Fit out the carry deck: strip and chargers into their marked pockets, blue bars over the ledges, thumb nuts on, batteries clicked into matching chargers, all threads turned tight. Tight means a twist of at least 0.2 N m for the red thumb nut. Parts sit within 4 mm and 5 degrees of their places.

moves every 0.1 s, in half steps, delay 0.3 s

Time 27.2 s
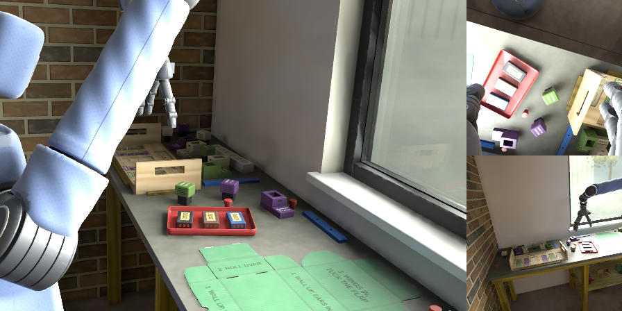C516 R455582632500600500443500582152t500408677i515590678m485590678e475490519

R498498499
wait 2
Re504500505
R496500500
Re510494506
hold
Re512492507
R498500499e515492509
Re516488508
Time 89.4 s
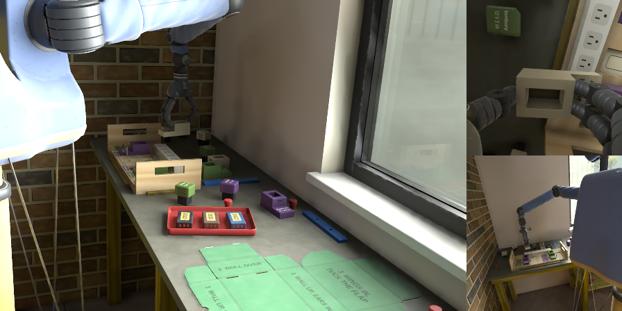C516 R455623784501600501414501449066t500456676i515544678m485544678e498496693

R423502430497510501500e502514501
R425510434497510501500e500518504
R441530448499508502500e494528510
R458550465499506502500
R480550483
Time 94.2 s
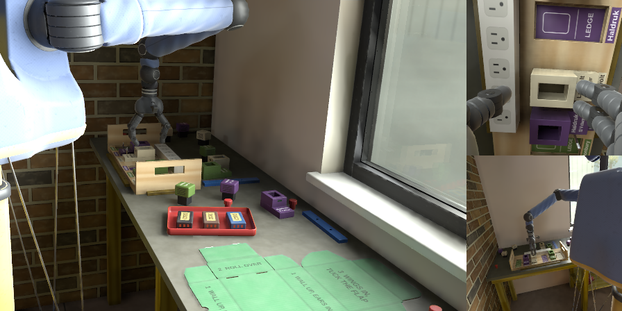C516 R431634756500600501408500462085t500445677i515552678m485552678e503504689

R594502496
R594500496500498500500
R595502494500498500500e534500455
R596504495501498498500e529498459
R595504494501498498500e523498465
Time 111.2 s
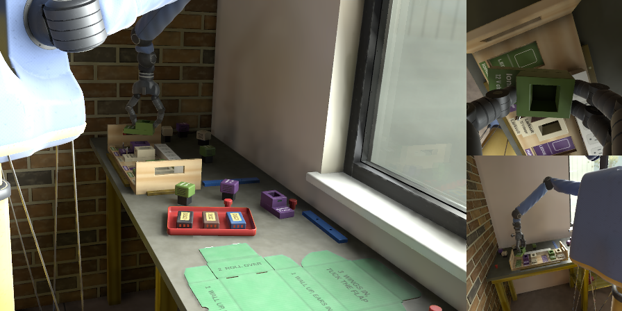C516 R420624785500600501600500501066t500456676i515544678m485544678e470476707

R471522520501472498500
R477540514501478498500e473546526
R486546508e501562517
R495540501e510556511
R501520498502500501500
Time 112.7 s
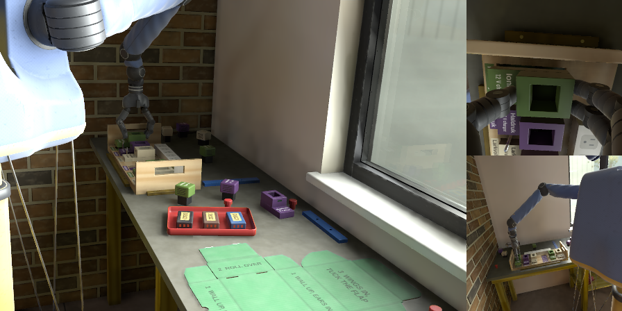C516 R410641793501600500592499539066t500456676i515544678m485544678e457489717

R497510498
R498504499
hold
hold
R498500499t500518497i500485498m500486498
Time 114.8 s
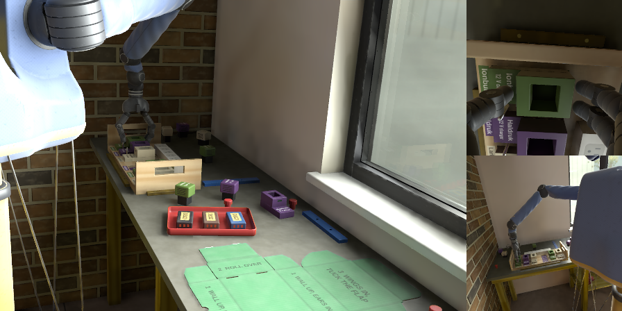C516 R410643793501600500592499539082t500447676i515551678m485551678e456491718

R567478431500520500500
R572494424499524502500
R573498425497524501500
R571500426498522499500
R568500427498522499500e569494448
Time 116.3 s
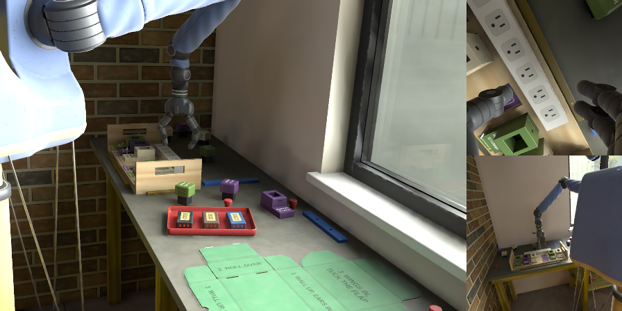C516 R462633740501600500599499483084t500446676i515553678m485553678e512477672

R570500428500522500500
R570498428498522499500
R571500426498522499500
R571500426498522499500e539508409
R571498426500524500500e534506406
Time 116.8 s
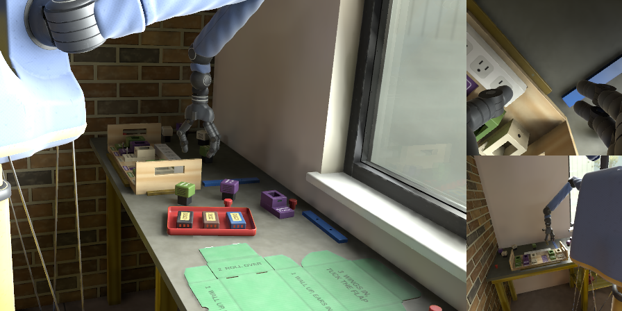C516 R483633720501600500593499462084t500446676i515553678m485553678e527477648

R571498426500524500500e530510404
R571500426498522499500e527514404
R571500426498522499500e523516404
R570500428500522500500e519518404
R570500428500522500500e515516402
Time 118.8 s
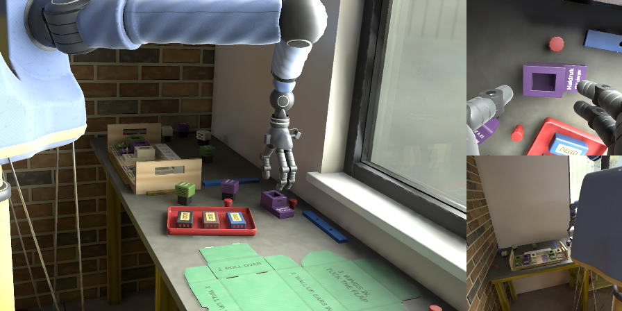C516 R548635654500600500547500412084t500446676i515553678m485553678e542504555

R501542503e503534507
R499532502e502528508
R496522500e501524503
R496514500502500501500e501516503
R497512498e500514500
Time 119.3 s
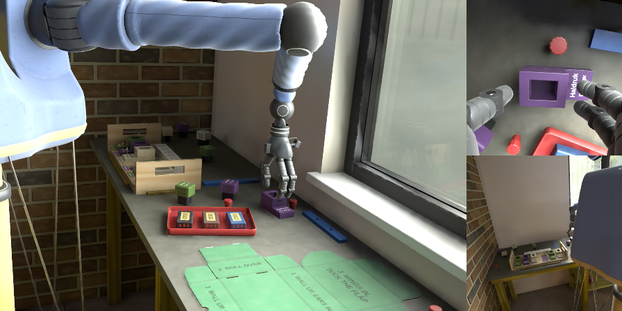C516 R549644654500600500547500412084t500446676i515553678m485553678e543510557

R498504499e499508502
R498500499e499510502
hold
hold
hold
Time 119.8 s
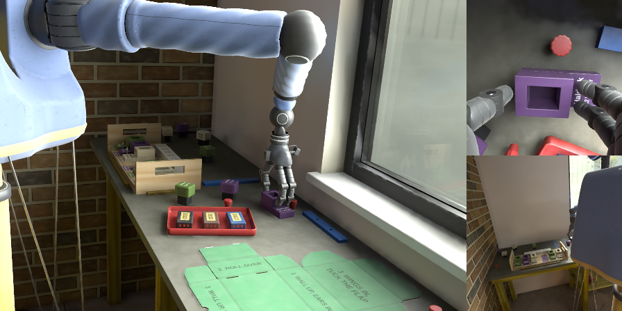C516 R548649654500600500547500412084t500446676i515553678m485553678e543514558

hold
hold
R497496501
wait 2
Rt500504500i500496500m500496500
Rt500512500i500488500m500488500
Rt500507500i500494500m500494500
Rt500502500i500498500m500498500
Rt500503500i500498500m500498500
Rt500515498i500488499m500488499
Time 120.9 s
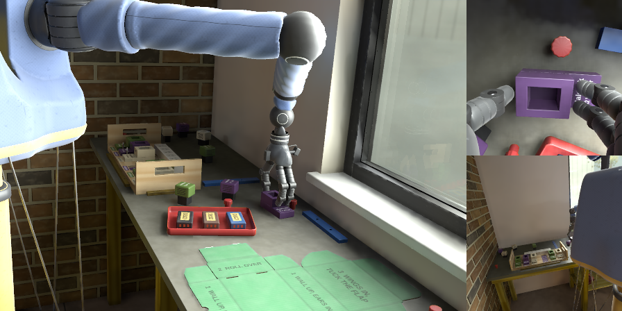C516 R549649655500600500547500412077t500450676i515549678m485549678e543515558

Rt500527494i500479497m500479497
Rt500531492i500476495m500476495
R497492498t500529492i500478495
R497474498i500477495
R497450501t500527493i500478496m500478496
R492424505t500526494i500479496m500479496
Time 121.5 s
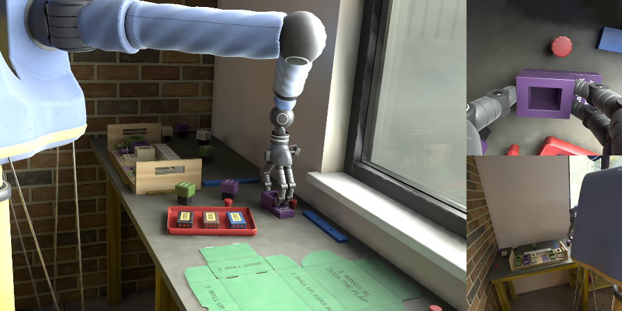C516 R549649655500600500547500412066t500456676i515544678m485544678e543515558

R485406505498504499500
R476398513498510499500t500525494i500480496m500480496e498472499
R463402522499514502500
R448414536499520502500
R431434545497528501500t500524495
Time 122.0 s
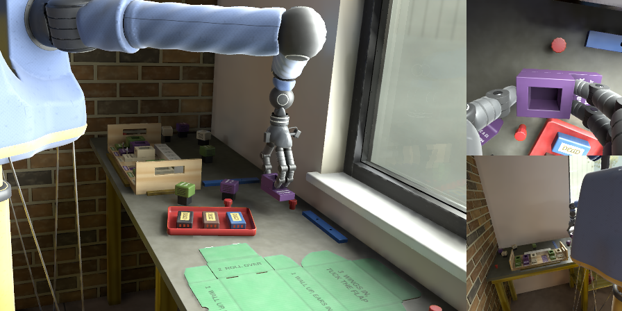C516 R547631656500600500545500411066t500456676i515544678m485544678e542512553

R420458552497532501500e511476558
R412478557499534502500e509460573
R411486558499536502500e509464578
R412486557500536500500e507478577
R411490554500536500500e505486580
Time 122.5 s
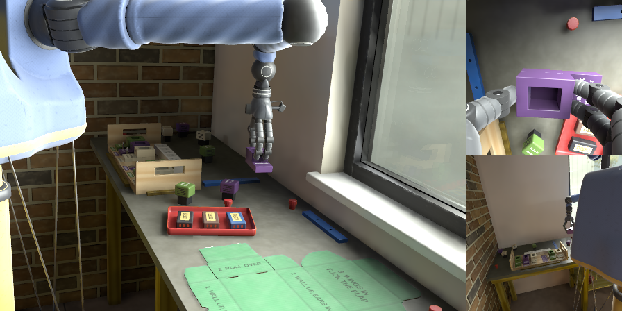C516 R530614667500600500521500402066t500456676i515544678m485544678e543504562

R413488555499536502500e502482585
R412488557499534502500e497460590
R412488557500536500500e492460594
R411486558502536501500e490476590
R412488557502536501500e488490589
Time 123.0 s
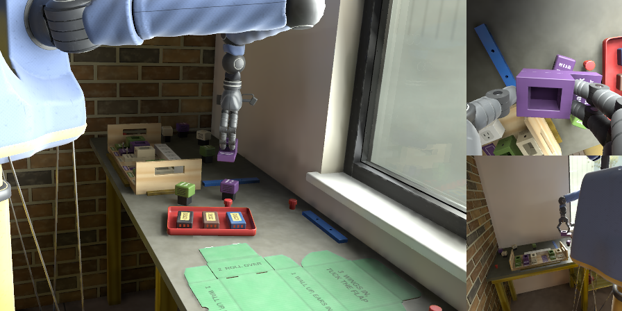C516 R507612683500600499487499401066t500456676i515544678m485544678e545496586

R413490555499536502500e486496592
R413490555499536502500e481492594
R413488555502536501500e476490590
R412488557502536501500
R410488556500536500500e469492594
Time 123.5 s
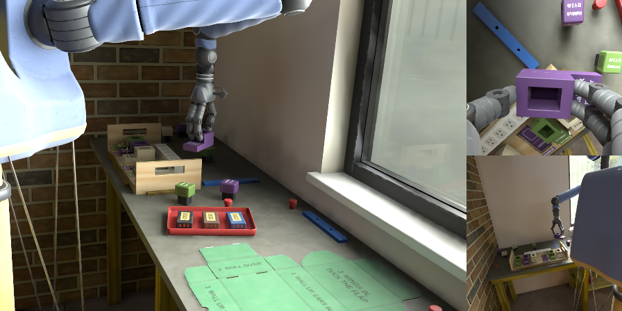C516 R483610699500600499454500411066t500456676i515544678m485544678e541489614

R411488554500536500500e455466597
R412488557500534500500e454464591
R415490556500534500500e454488587
R416506554502536501500e456510584
R420526552502534501500e460528581
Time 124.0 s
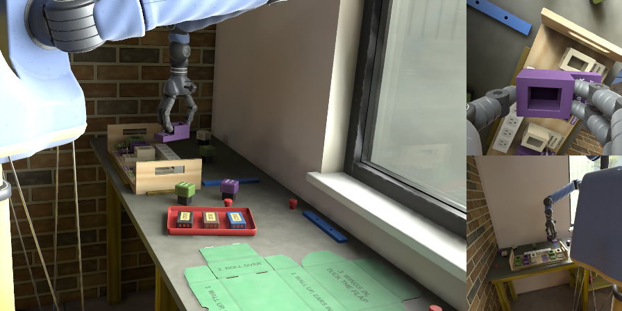C516 R459608715501600500426501433066t500456676i515544678m485544678e531483643

R435554542501526503500e465548573
R451576531500520500500e475560560
R469588516500512500500e486570543
R481586507502506501500e493570526
R492568502e500554512
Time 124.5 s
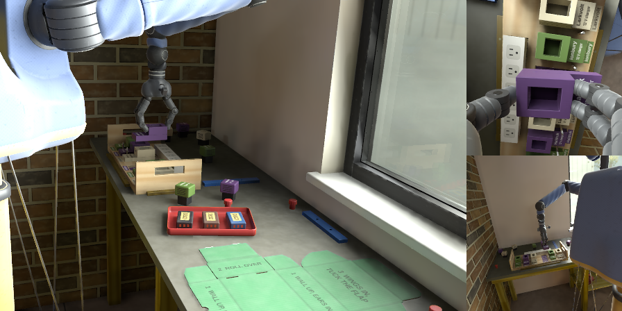C516 R439616729501600499409500458066t500456676i515544678m485544678e518486668

R497546498
R497520498
hold
hold
R498496499
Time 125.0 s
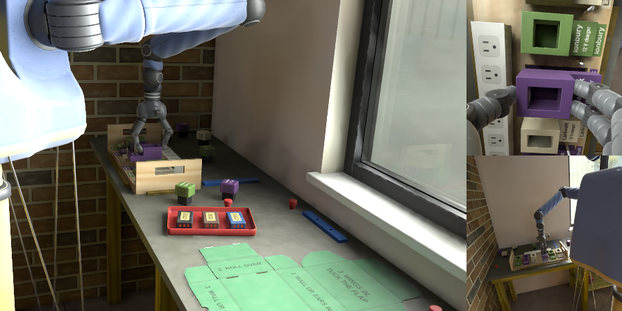C516 R435635731500600499408500462066t500456676i515544678m485544678e514500677

R498496499500502500500
hold
R500506500
R503520499503500499500
R501526498
R499522497
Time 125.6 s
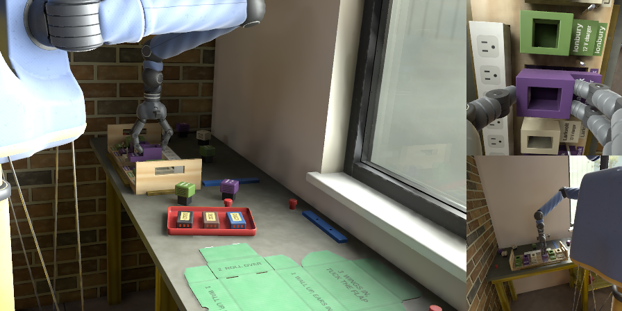C516 R435635731500600500407500462066t500456676i515544678m485544678e514501677

R498516499
R497512501
R496512500
R497512498
R498510499
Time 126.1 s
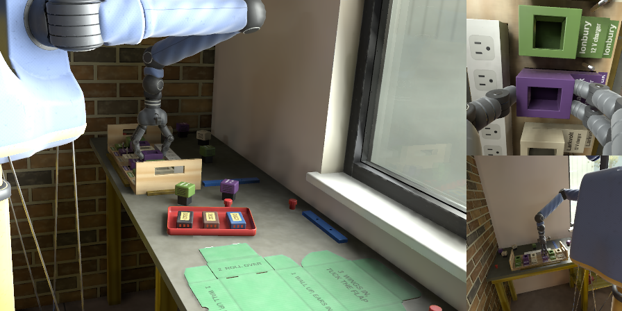C516 R436642731501600501407501463066t500456676i515544678m485544678e515506677

hold
hold
R498498499
hold
R498500499t500512498i500490499m500490499
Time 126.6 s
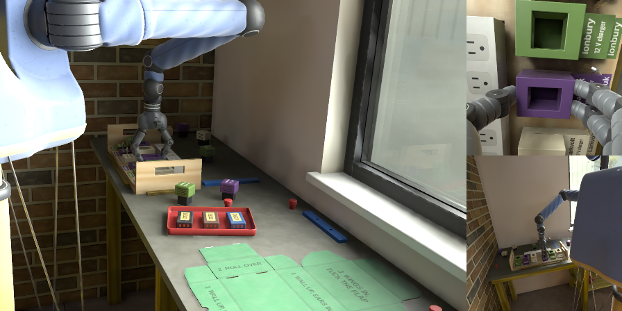C516 R436645731501600501407501462066t500455676i515544678m485544678e515508677

Rt500501500i500499500m500499500
Rt500498500i500501500m500501500
Rt500497500i500503500m500503500
Rt500497500i500503500m500503500
Rt500493500i500506500m500506500
Rt500494500
Rt500496500m500503500
Ri500501500
hold
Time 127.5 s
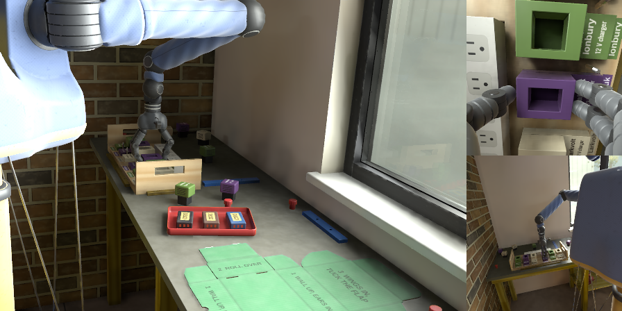C516 R436645731500600501407501462078t500449676i515549678m485550678e515509677

R497490501t500498500
R497476501e498482499
R498468499
R497468498t500500501
R497476498t500501500
Rt500501500
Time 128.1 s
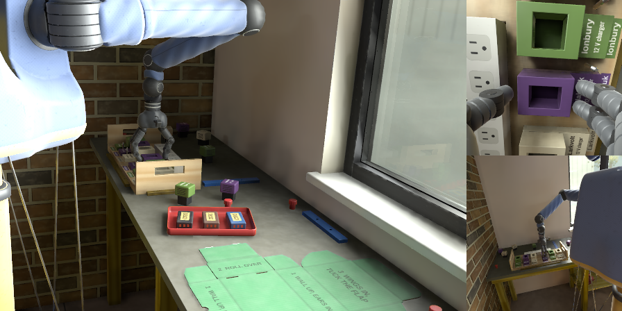C516 R436644731501600501407501463082t500447676i515551678m485551678e515507677

R497496501
hold
hold
Rt500498501i500502501m500502501
Rt500488503i500512502m500512502
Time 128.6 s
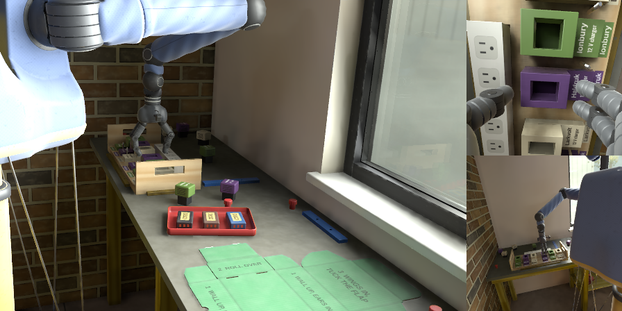C516 R436638731500600501407501462082t500447677i515551678m485551678e515503676

Rt500475503i500525502m500520502
Rt500467500i500528501m500532500
Rt500473498i500527498m500529498
Rt500485497i500517497
Rt500493498i500509498
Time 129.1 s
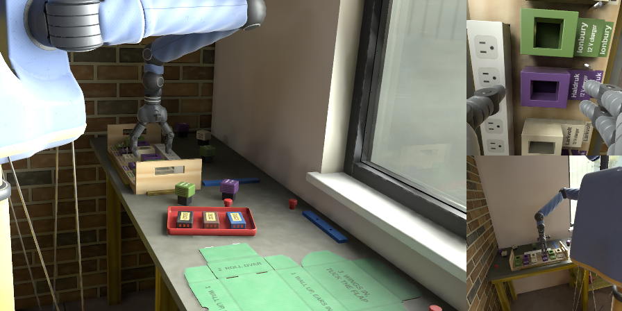C516 R436638731500600501407501462115t500430680i515568681m485566680e515503676

hold
Rt500499500
R502494497500504500500t500509500i500491500m500492500
R513486494500512500500t500513500i500488500m500488500
R527484490500520500500i500489499
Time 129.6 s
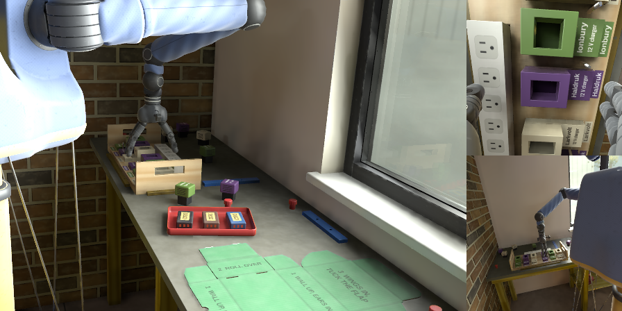C516 R436638731500600501407501462152t500407677i515591678m485590678e515503676

R536488487500526500500t500508499i500490499m500490499
R544494485500532500500t500507500i500489500m500490500
R550498483500534500500t500507500i500487500m500489500e532502454
R550502483500534500500t500506500i500487500m500489500
R550502483501534498500t500506500i500488500m500489500
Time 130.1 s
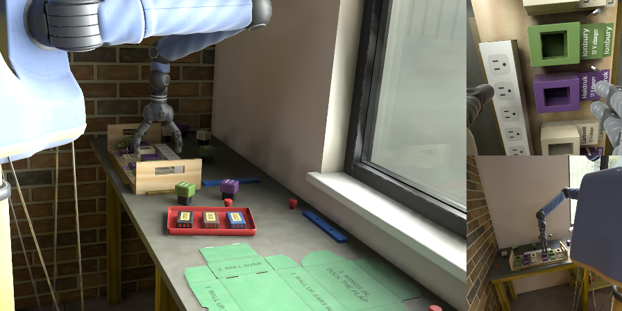C516 R442636729500600501403501476133t500421677i515577678m485577678e519503671

R548504482500534500500t500507499i500488500m500489499
R548502482500536500500t500508500i500487501m500489500
R550504483500536500500t500509500i500488499m500488500e527506451
R550504483500534500500t500509500i500488494m500487498
R550502483500534500500t500509500i500488488m500488493
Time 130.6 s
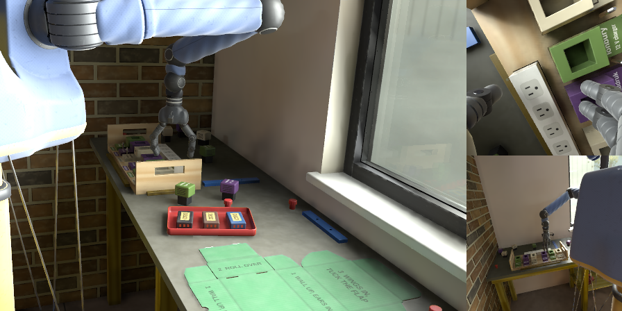C516 R458637724500600501401500513102t500433677i515556678m485559678e528504658

R550502483500536500500t500509500i500487484m500488487
R550504483500536500500t500509500i500489488m500488485
R550504483502534501500t500511494i500497493m500490489
R550502483502534501500t500512489i500498497m500497494e519506449
R550502483500534500500t500512485i500498499m500498498e517504457
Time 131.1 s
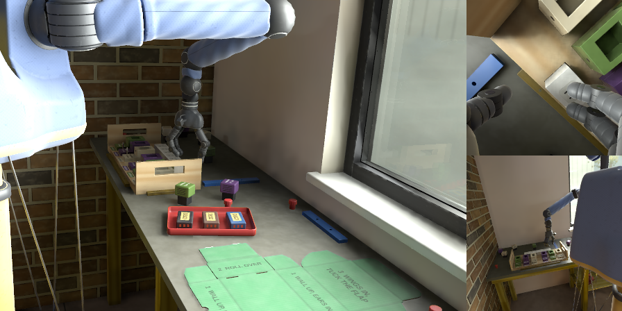C516 R473639719500600501411499546069t500446677i515535664m485539669e534506645

R550502483500534500500t500512487m500498499e515510455
R550504483500536500500t500510497i500497499m500495499e514508457
R548508482499536502500t500497504i500499500m500498500
R552504484500534500500t500498499
R548512482500532500500t500500496
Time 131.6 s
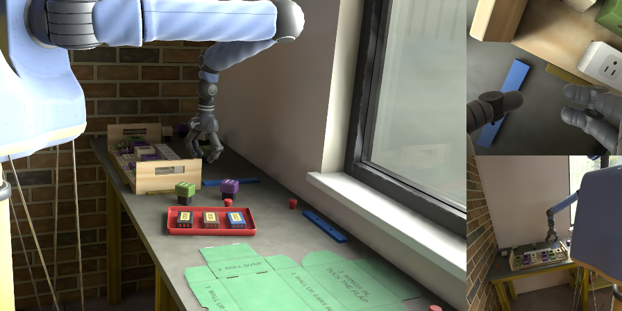C516 R486640715499600502429498570046t500463662i515531660m485532660e540508632

R546508486502532501500t500504494m500501500
R538512488500528500500t500502498i500498499m500498499
R525516489500520500500t500509496i500493498m500493498
R511512493500510500500t500501500i500501500m500501500
R504504498
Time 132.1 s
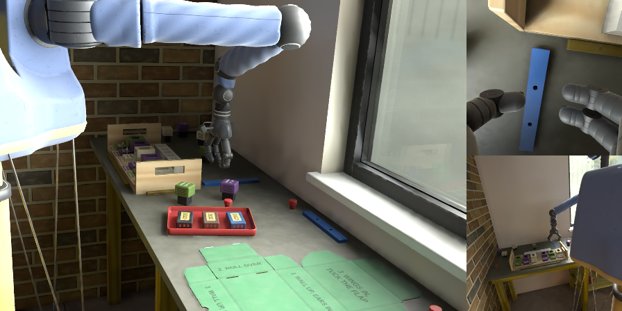C516 R502644711498600502458497591041t500467659i515530660m485530660e543512620

R498498499
Ri500502501
hold
R498506499
R497524498
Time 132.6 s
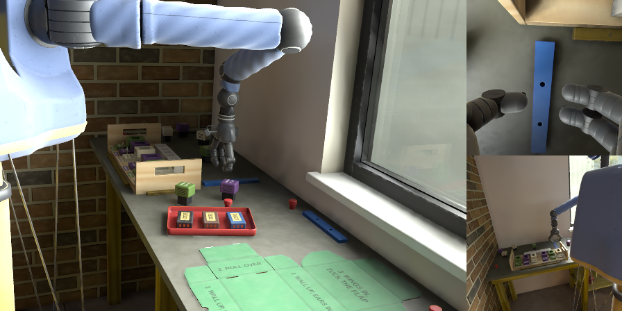C516 R504646709498600502464497593039t500468658i515530659m485530660e543514617

R497540498501500498500
R494552499
R496548500
R497534498e497520510
R497520498e498508508
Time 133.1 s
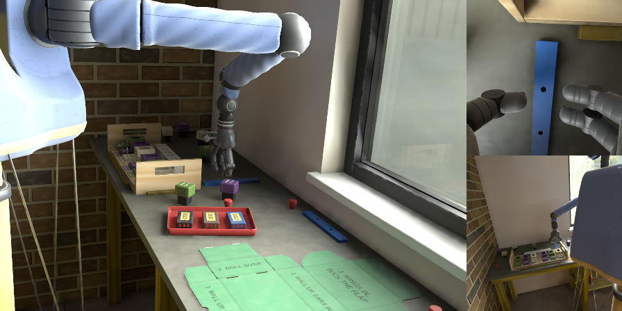C516 R504653709499600502464497593040t500468659i515531660m485530660e543517618

R497516498e499512502
R498510499
R497504501
hold
hold
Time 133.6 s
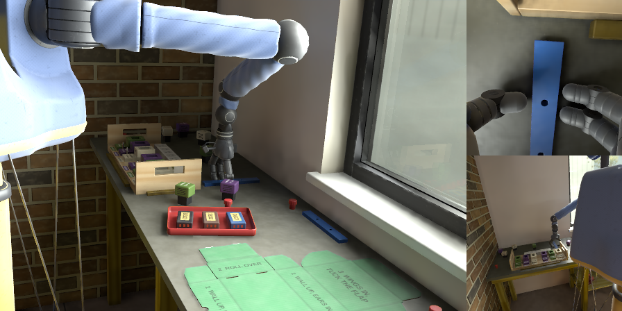C516 R504661709499600502464497593040t500468658i515531660m485531660e543522621

Rt500505501i500496500m500496500
Ri500495500m500495500
Rt500505501
Rt500503501i500495500m500495500
Ri500495500m500496500
Rm500496500
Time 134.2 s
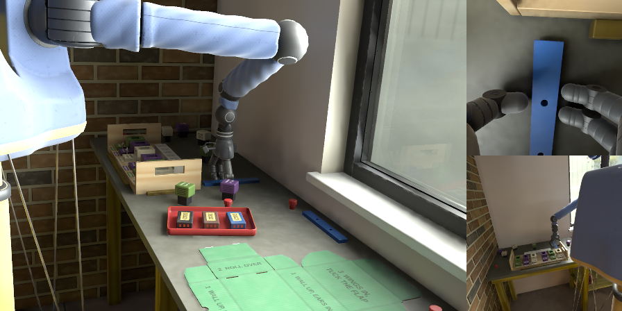C516 R504661709499600502464498593035t500471658i515528660m485528660e542522621

Rt500502501i500495500m500495500
Rt500501500i500498499m500498499
Rt500508497i500493497m500493497
Rt500514493i500489494m500489494
R498498499t500516493i500488494m500488494
R497478498t500517493i500486494m500486494
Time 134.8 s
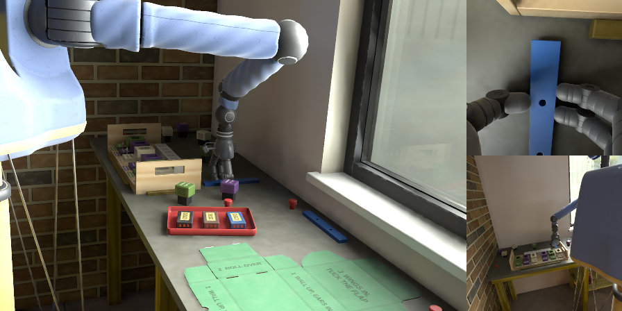C516 R504661709499600502464498593027t500473658i515522660m485522660e542522621

R495454501
R481428507500494500500
R467414515501486498500e500456512
R447422526499476497500e494456534
R430440535498468499500e487470553
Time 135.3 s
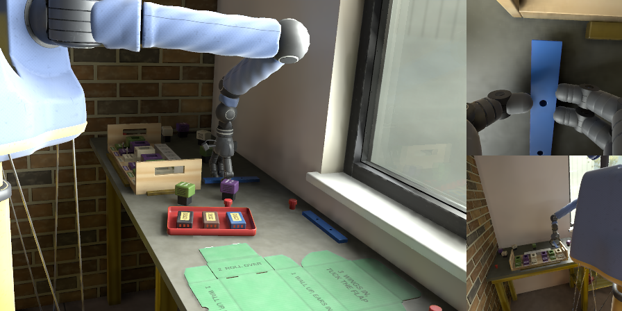C516 R504659709499600503464497593024t500475657i515521659m485522659e543520619

R422464539498466499500e481484566
R421480541500464500500e476492570
R422486539500464500500e476494570
R423486538500464500500e473496568
R422488539500464500500e472492570
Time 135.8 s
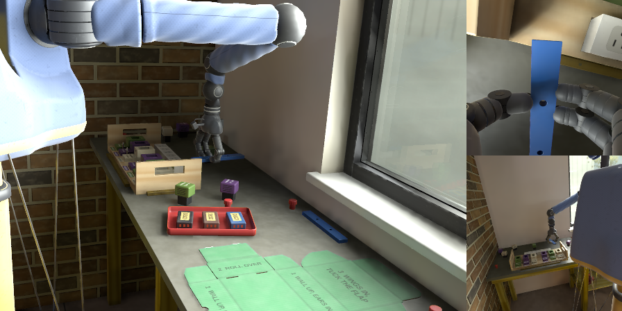C516 R492641716499600503446497584024t500475657i515521659m485522660e540511630

R420492536500464500500e466500571
R422486539500464500500e467494569
R422492537500464500500e463500569
R422488539502466501500e463494564
R422492537500466500500e462500563
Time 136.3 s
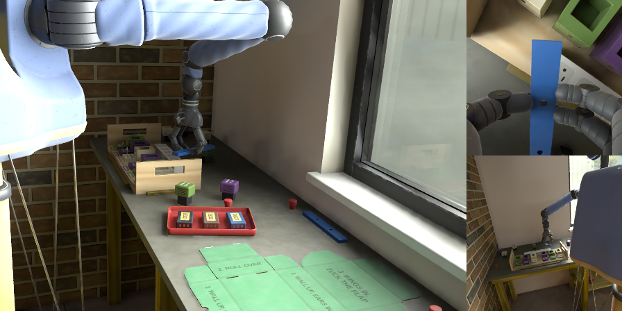C516 R469638728499600502418498558024t500475657i515521659m485522660e532508650

R422488539502464501500e457498563
R423490538502464501500e452496564
R423488538503464499500
R421490538503464499500
R421492538500466500500
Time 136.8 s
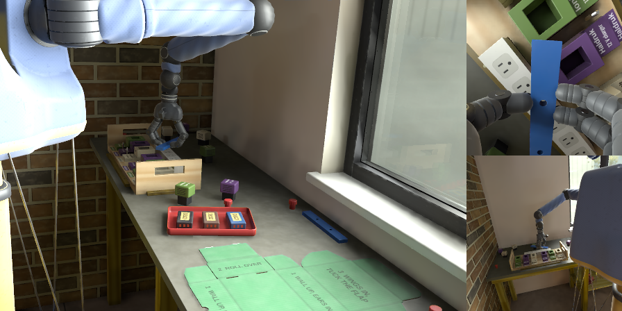C516 R447637739498600500404498526024t500475657i515521659m485522660e520507670

R422488539500466500500e443492559
R423490538502464501500e440490557
R422494537502464501500
R426504537502466501500
R432514531500470500500
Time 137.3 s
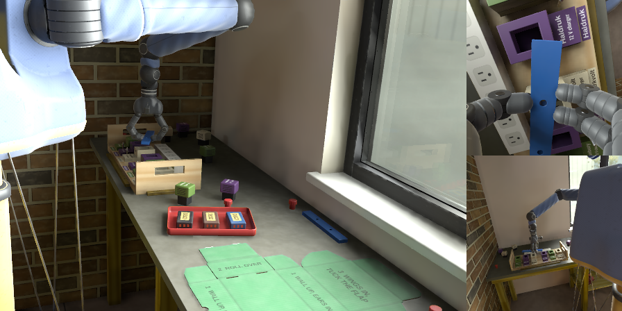C516 R426635750498600500400498492024t500475657i515521659m485522660e505505688

R452522522501478498500m500485492
R474526512503488499500
R491516504
R497504498
hold
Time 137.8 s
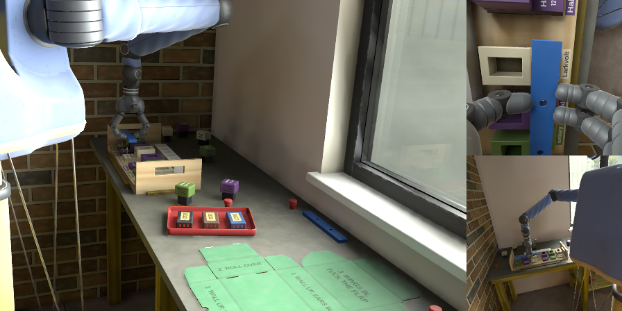C516 R408638759498600498407498463024t500475657i515521659m485522660e489506702

hold
hold
R497496501
R496498500502500501500
R494504499508500502500
